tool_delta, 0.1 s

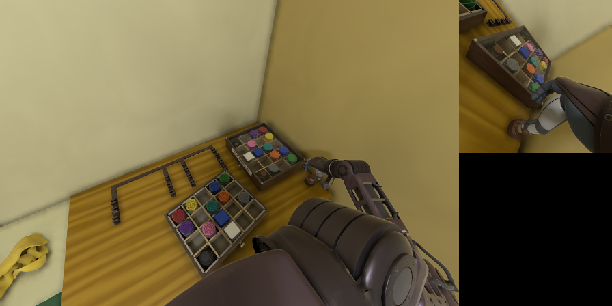R 354 571 347, 17 98 7, -40 0 92, 42, tips 13 12 105, 20 66 105, 5 67 105, -8 34 55, -18 33 50. Base. Camera 1548, 0 78 63, 100 0 0

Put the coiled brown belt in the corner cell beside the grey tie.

R488502513500500500501t500500500i500500500m500499500r500500500l500500500 B500500500
